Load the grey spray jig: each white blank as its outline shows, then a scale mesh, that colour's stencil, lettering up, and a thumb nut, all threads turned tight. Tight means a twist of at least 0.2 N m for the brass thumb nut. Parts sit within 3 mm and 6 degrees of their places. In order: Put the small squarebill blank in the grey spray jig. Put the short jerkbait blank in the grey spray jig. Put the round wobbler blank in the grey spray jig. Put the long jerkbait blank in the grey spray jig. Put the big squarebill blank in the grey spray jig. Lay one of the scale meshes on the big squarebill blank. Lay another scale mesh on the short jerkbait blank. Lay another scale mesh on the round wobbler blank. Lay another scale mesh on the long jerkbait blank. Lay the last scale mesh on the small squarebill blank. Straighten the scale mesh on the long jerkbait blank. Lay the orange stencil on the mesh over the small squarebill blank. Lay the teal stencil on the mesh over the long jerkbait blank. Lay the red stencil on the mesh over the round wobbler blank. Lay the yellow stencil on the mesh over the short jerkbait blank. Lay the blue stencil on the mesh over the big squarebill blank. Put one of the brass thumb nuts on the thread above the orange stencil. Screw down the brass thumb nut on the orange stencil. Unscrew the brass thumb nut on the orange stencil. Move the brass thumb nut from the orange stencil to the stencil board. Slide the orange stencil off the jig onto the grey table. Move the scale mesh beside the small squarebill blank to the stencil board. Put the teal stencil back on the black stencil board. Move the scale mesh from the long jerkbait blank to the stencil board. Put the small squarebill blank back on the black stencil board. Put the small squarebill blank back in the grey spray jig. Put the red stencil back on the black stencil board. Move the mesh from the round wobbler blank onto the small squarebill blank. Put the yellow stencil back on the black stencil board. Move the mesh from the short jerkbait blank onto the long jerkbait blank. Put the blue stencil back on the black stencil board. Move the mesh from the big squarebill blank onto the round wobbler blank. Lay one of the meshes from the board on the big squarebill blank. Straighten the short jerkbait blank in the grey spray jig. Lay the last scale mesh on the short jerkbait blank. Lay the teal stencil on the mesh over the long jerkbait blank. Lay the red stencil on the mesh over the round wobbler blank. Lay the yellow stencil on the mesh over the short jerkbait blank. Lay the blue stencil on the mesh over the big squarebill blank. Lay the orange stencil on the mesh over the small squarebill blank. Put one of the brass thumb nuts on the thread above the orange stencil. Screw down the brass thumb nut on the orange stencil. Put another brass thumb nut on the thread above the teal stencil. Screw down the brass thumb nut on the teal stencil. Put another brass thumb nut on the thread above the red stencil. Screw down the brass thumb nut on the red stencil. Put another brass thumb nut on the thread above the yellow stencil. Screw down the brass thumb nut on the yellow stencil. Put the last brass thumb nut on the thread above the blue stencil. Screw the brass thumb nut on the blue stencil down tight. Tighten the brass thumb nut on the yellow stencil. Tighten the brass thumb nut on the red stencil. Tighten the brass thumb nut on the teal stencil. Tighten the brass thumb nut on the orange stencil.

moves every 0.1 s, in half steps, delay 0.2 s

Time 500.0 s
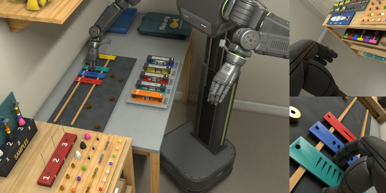C542 R423781625499600498474498403045t513510605i520568606m506567605r492534555l482533550e480690667 L559686458500600500569500572081t513510603i518411604m503410605r489410602l476412586e648661484

R500498500t500504500i500494500m500495500
Rt500504500i500494500m500495500
Rt500499500i500494500m500495500
Rt500504499i500498499m500499499
Rt501510498i499497499m499498499r500500498l500500499
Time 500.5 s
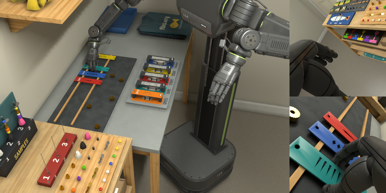C542 R422781625501600498474498403036t513513605i520561606m506561606r492534555l482533550e479690667 L559686458500600500569500572081t513510603i518411604m503410605r489410602l476412586e648661484

Rt501516497i499497498m499497498l500500498
Rt501514498i499495499m500495499r500500497l501500498
R502492501i499493499m500494498l501500498
R502478501r500500498l501500498
R509454494m500493498r500500498l500500498
